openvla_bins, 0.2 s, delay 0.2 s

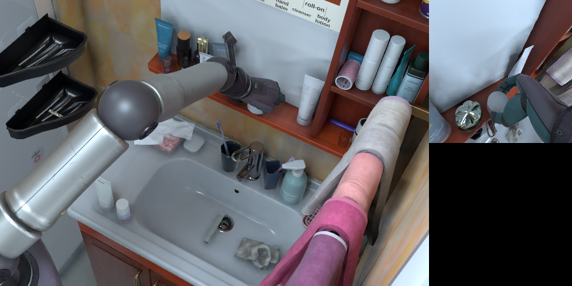R 113 -111 1430, -4 25 97, 100 1 4, 46, tips 15 15 124, 24 76 126, 6 77 125, -10 43 56, -22 42 51. Camera 1542, 4 -60 -80

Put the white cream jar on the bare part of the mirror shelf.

132 128 137 130 128 128 83 128 128 128 128 128 128 128 128 128 128 128 128 128 128 128
